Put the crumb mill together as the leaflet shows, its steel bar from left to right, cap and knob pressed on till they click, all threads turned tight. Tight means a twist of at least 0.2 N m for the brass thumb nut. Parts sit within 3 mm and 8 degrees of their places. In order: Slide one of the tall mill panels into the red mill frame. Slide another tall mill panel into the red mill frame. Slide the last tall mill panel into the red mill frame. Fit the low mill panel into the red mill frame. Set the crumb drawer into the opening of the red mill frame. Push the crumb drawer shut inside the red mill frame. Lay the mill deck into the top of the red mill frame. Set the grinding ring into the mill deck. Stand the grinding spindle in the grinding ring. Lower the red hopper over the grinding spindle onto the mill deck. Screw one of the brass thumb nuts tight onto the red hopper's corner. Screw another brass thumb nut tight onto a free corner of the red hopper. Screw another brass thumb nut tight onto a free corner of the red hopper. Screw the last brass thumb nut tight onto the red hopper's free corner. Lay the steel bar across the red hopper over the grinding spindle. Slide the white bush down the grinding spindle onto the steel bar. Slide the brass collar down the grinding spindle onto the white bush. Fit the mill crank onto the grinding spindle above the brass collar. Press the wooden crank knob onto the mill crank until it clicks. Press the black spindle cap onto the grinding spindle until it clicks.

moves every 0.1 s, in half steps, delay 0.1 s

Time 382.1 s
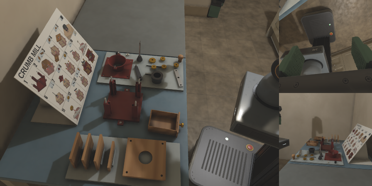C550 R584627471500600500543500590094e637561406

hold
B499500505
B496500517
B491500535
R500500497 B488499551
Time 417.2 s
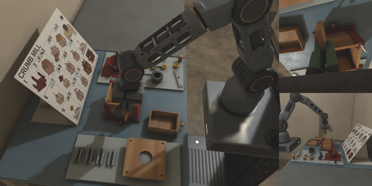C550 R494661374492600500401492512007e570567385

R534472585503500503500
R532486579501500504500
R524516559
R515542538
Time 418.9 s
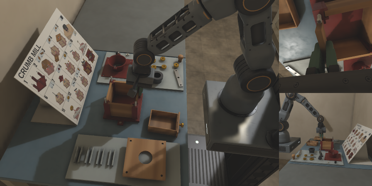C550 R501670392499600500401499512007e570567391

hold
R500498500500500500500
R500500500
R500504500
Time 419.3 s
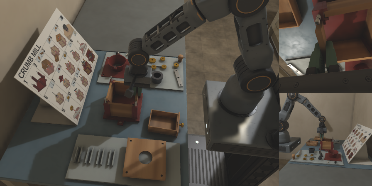C550 R501670392500600500401500512007e569568391

R500516500
R500530500
R500538500
R500534500500500500519
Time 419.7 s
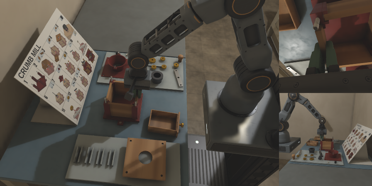C550 R501676392500600500401500512007e565570391

R500520500
hold
hold
hold
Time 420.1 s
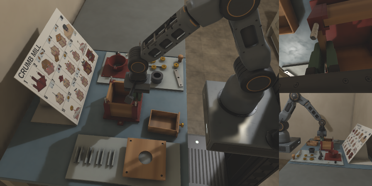C550 R501678392500600500401500512018e564570391

hold
hold
hold
R500482500
R500464500500502500500
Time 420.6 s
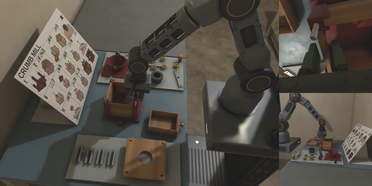C550 R501678392500600500401500512026e565570391

R506450497500506500500
R512446492500514500540
R525466483500534500540
R541490474499552499540
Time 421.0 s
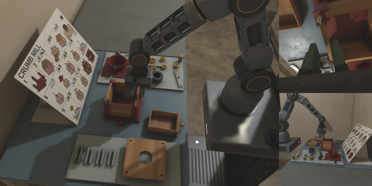C550 R503667391499600500402499521026e572566390

R548508467499564499540
R553514466500568500540
R553516466500568500540
R553516466499568499540
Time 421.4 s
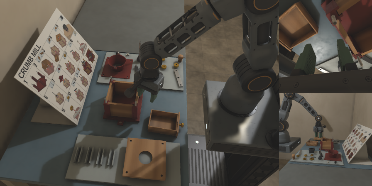C550 R513669384500600500423500563053e579564388

R551516467499568499537
R550516466500570500500
R551516464500570500500
R553518466499568499500
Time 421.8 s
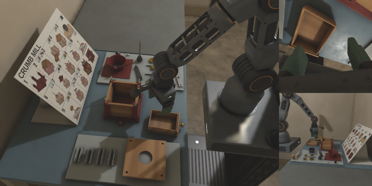C550 R525673377500600500464500593089e585562387

R551516467497566500500
R548514470499562499500
R535510476500548500500
R522508485500532500500
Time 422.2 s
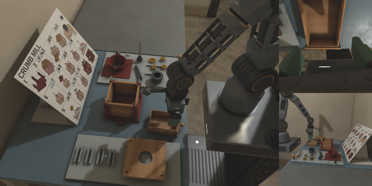C550 R535676370500600500510500600094e589561386

R510504493
R503500497499504499500
R500500500
hold
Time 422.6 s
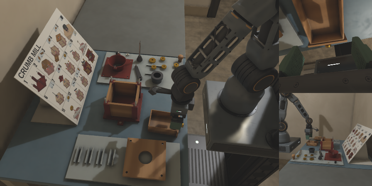C550 R537676368500600500520500598094e589561386

R499502501
R494514503
R490528504
R487544504
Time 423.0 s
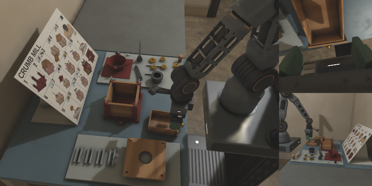C550 R537679369501600500520500598094e586562385

R489552502
R493546501
R496534501
R499518501
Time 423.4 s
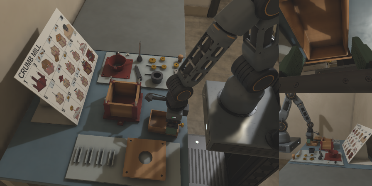C550 R535689369501600500520500598094e575566382

R500506500
hold
R501500501500500500460
R500500500500500500460
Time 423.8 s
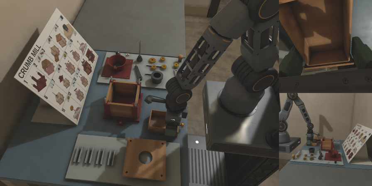C550 R535690370500600500520500598094e574566382

R500500500500500500460
hold
R500500500500500500460
R500500500500500500460
R500500500500500500490
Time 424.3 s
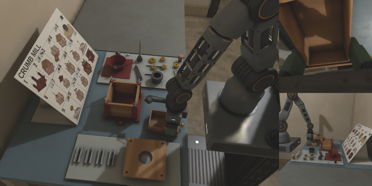C550 R535690369500600500520500598082e574566382

R500500500500500500490
R500500500500500500490
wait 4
R500488503
R498476510
R494474532500496500500
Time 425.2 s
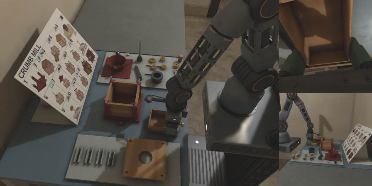C550 R534688370500600500520500598082e577565383

R486482556500494500500
R481494571501492501500
R481504574501492501500
R486508559
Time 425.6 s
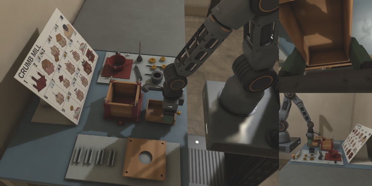C550 R531686384500600499514501599082e577564388

R490506539500496500500
R495502518
hold
hold
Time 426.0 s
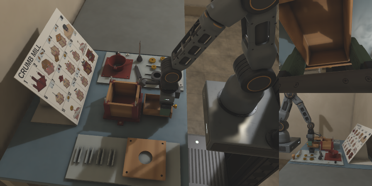C550 R530687389500600499513501599082e575565390

R500500500
R499500501
R489500502
R474500504
R464500505
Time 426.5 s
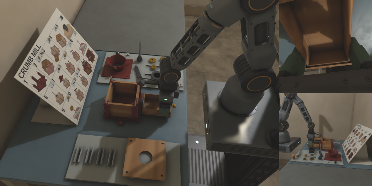C550 R527687389500600499513501599082e574566390

R459500505501502499500
R453498505
R450498508500500500500
R450500508
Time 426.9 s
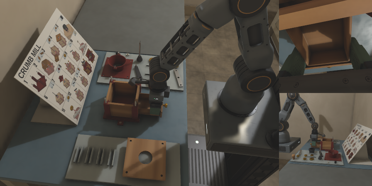C550 R517687391501600500513500599082e567568390

R452500506
R462502505
R471502504
R486500502
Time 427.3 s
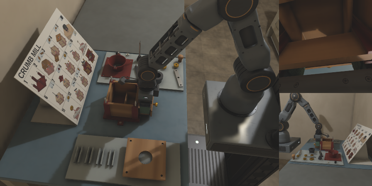C550 R509687392501600500513500599082e562571391

hold
hold
R497500500500500500512
hold
hold
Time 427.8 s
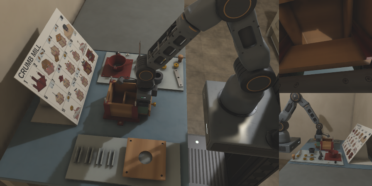C550 R508687392500600500512500599083e562571391

hold
hold
R499500499
R500492500
R500474500
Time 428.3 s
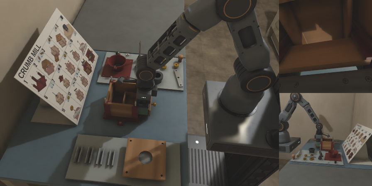C550 R508687392500600500512500599094e562571391

R513464499500502500466
R536464495
R557474491500500500500
R570488491
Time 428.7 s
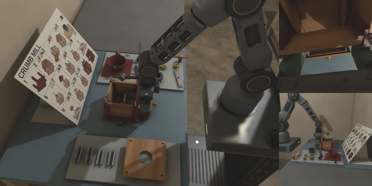C550 R513680391500600500513500599089e572566390

R558512493
R529538496
R493542501
R467526506
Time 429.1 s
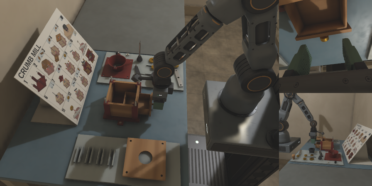C550 R522684390500600500513500599060e572566390

R453508508
R449502506
R453500505
R466500504
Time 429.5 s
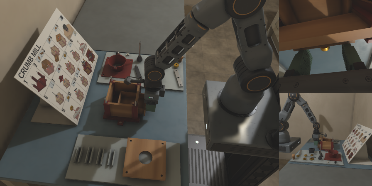C550 R513687391500600500513500599060e565570391

R480500505
R491500502
hold
hold
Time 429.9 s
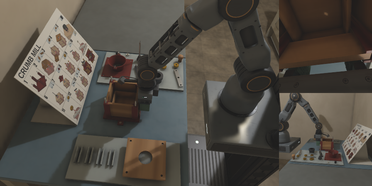C550 R509687392501600500513500599060e563571391

R501492501
R507482499
R509458495
R506438486500500500513
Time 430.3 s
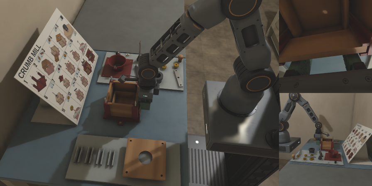C550 R510682391500600500513500599060e567569391

R503442456
R502458422
R503474402500498500500
R503484397
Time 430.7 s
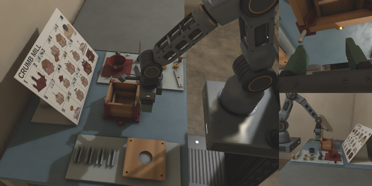C550 R511672377500600500512500599073e574566386

R503488397
R502488395499498499500
R504488394
R503490400
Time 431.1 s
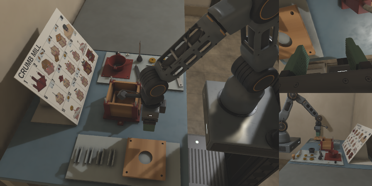C550 R512669354500600500511500599073e574566379

R502492419
R501496448
R500498473
hold
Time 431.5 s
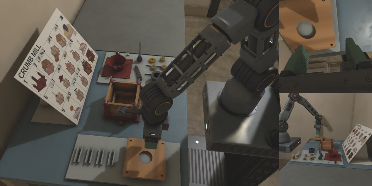C550 R512668342500600500511500599073e573568374

R500500500
hold
R499504501
R493522501500498500500
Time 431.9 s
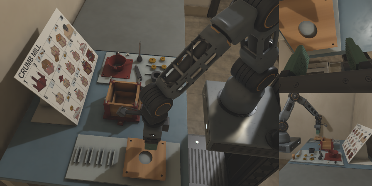C550 R512668342500600500511500599073e573568374

R487542501
R483562502
R483572502
R489564502
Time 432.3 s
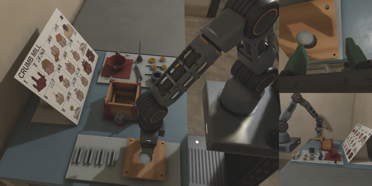C550 R509681342501600500510500599073e565573371

R494546500
R500522500
R500506500
hold
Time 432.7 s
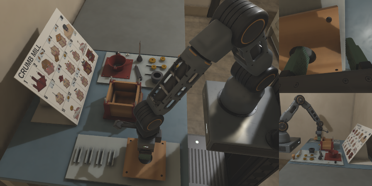C550 R509687342500600500510500599073e561575369

R500500500500500500460
R500500500500500500460
R500500500500500500460
R501500501500500500460
R501500501500500500460
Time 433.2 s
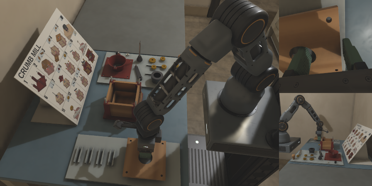C550 R509687342500600500510500599055e561575369

R500500500500500500490
R500500500500500500490
R500500500500500500490
hold
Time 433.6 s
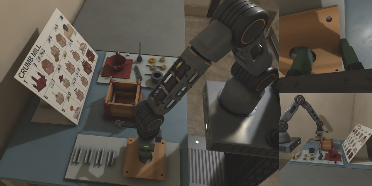C550 R509687342500600500510500599054e561575369

hold
R500498500
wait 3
R500482500
R498462504
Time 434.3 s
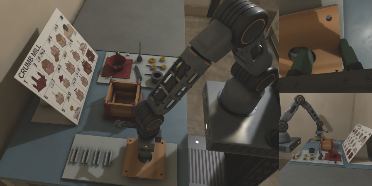C550 R509687342500600500510500599054e562575369

R495436518
R490422536
R482424557
R477440575
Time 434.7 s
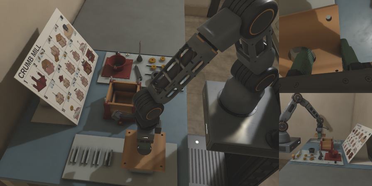C550 R507673348500600500510500599054e569569376

R473456587
R470466592500502500500
R467474595
R469480596
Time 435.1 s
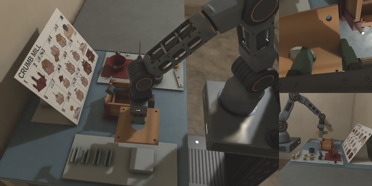C550 R501663366500600499511501599054e570567383

R470482598
R469482596501502501500
R469484596
R470486595
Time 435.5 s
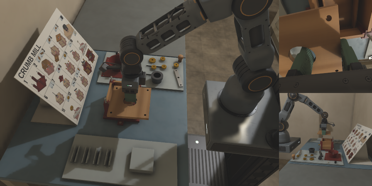C550 R494659387500600499512501599054e568568390

R473498587
R477512573
R484528542
R494532514500502500500
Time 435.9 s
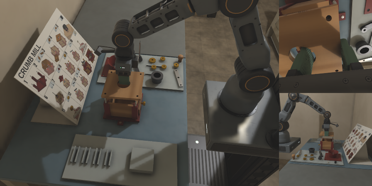C550 R488660404500600499512501599054e563571395

R500522500
hold
hold
hold
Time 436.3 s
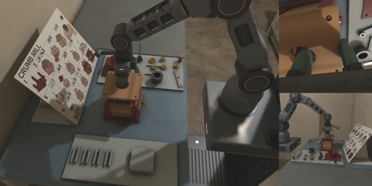C550 R488664405500600500513500599054e561572395

R500506500501500501500
R500512500503500503500
R501514499504500504500
R501512499506500503500
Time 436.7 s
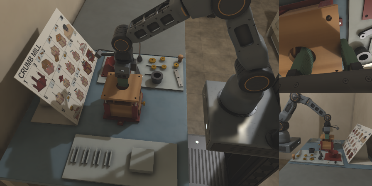C550 R488666405498600502513499599054e561572395

hold
R500502500
hold
hold
R500510500
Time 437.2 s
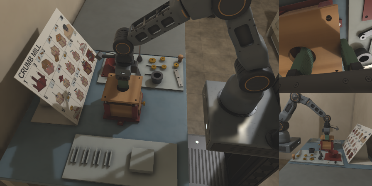C550 R488667405498600503513497599054e561572395

R500520500
R500526500
R500524500500500500516
R500514500
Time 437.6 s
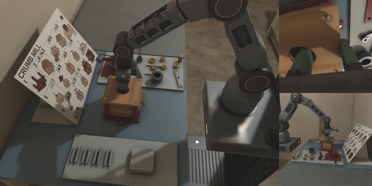C550 R488672405498600503513497599054e559574395

hold
hold
hold
hold
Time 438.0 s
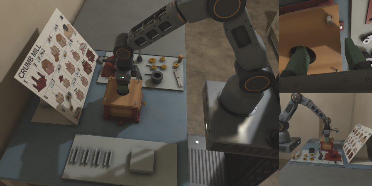C550 R488673405498600503513497599070e558574395

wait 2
R501480501
R504456504
R523440517
R548442532499500499504
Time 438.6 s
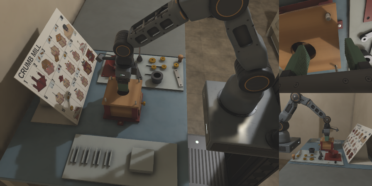C550 R489667405498600503513497599070e564571395

R571464549
R586492559496500498500
R590512564
R590524564497500497500
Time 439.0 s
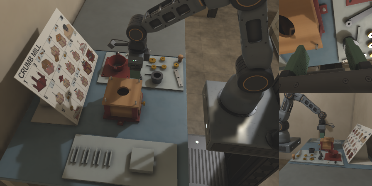C550 R505661417498600501513499599074e577565398

R585538558
R575552553500500497500
R551554535
R523548517
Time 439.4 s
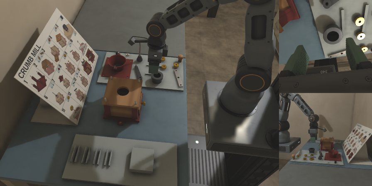C550 R522670429499600500513500599074e580564401

R507528505
R503510503
hold
hold
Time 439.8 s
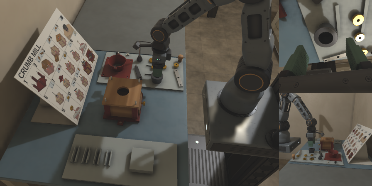C550 R524675430500600500513500599074e578565402

R500512500
R500528500
R499542501
R499548501
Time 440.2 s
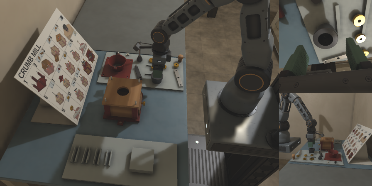C550 R524680430500600500513500599074e575567404

R500542500
R500532500
R500516500
hold
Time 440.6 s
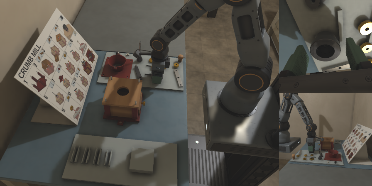C550 R524687430500600500513500599074e570569407

hold
R500500500500500500460
R499500501499500499460
R499500501500500500460
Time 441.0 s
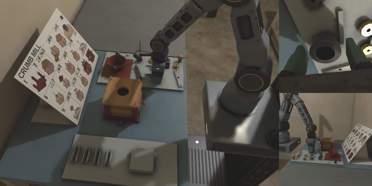C550 R524687430500600500513500599074e570569407

hold
R501500499500500500460
R500500500500500500460
R500500500500500500490
